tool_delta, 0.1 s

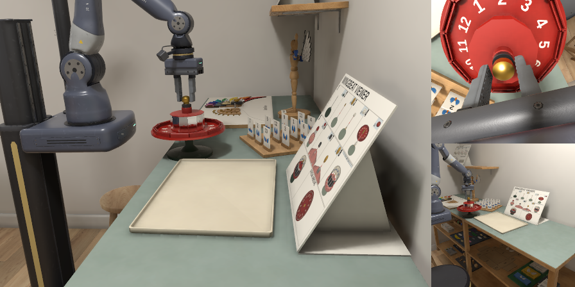R -103 213 1263, 0 100 0, -92 0 40, 33. Base. Camera 398, -1 28 96, 100 5 0

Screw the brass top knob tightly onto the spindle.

R500500500500500500467 B500500500
